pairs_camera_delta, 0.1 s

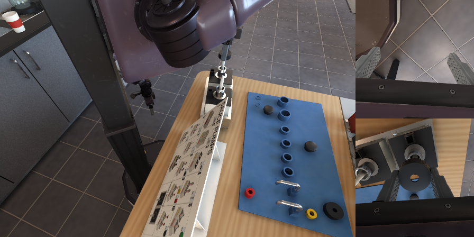R 193 -264 776, 3 62 78, 37 -73 57, 48. L -185 -74 1261, 3 62 78, -36 -72 59, 110. Base. Camera 1478, -3 -62 -78

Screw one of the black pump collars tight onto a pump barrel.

R: position x=+1 y=+10 z=+12 grip=-10 | L: position x=+0 y=+0 z=+0 rotation rx=+0.1 ry=+0.0 rz=+0.0 | base forward=+0 left=+0 turn_left=+0.0
